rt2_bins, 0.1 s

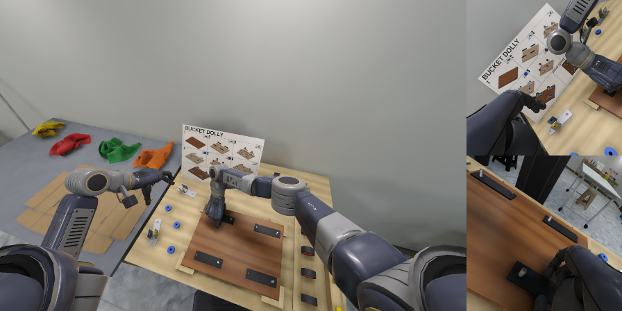R 369 55 16, -3 -11 -99, -96 28 0, 16, tips 17 25 107, 17 67 108, 7 45 63, -10 43 56, -22 41 51. L 400 281 220, 0 0 -100, -82 57 0, 94, tips 15 9 124, 23 -99 126, 7 -101 125, -10 -40 66, -21 -39 59. Base. Head 0 49. Camera 111 2 758, 66 0 -75, 0 -100 0

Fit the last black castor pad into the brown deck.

0 128 128 128 128 128 128 207 128 126 128 128 130 128 128 128 128 128 128 128 128 128 128 128 128 128 128 128 128 60 128 127 128 128 128 128 128 131 128 128 128 128 128 128 128 128 128 128 128 128
